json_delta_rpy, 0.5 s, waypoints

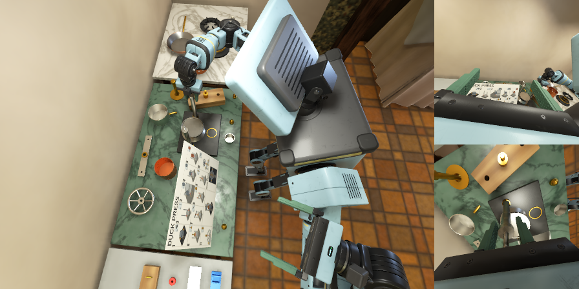R 472 -275 980, 0 1 -100, -94 34 0, 39. L 265 332 1329, 87 -47 -15, -46 -88 8, 110. Base. Camera 390 316 1801, -3 -37 -93, -100 8 0

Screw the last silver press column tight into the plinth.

{"right": {"position": {"x": 0.3, "y": 0.7, "z": 0.6}, "rotation": {"roll": 0.1, "pitch": -0.4, "yaw": 62.8}}, "left": {"position": {"x": -0.1, "y": 0.3, "z": 0.0}}, "base": {"forward": -0.1, "left": -0.1, "turn_left": 0.0}}
